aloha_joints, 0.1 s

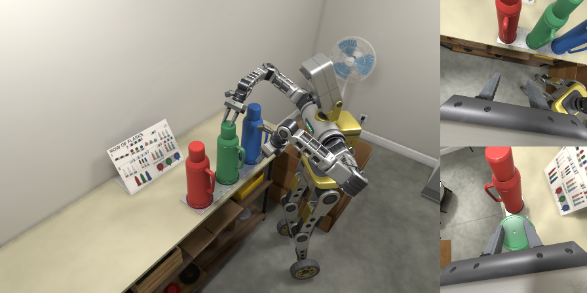R joints 119 49 -101 105 -79 61 17, 503 -131 1205, 46 38 -80, 65 -76 1, 40. L joints 140 64 -105 104 -58 88 -6, 402 244 1280, 27 -33 -91, -77 -64 0, 55. Torso joints 483. Base. Camera 688 1136 2106, -9 -76 -64, -99 11 0
[2.439, 1.109, -1.837, 1.823, -1.008, 1.542, -0.099, 0.50, 2.072, 0.861, -1.758, 1.840, -1.386, 1.065, 0.297, 0.37, 0.483, 0.000, 0.000, 0.000]

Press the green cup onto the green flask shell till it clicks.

[2.434, 1.096, -1.838, 1.805, -1.005, 1.543, -0.105, 0.50, 2.036, 0.843, -1.789, 1.830, -1.397, 1.064, 0.294, 0.37, 0.481, 0.000, 0.000, 0.000]
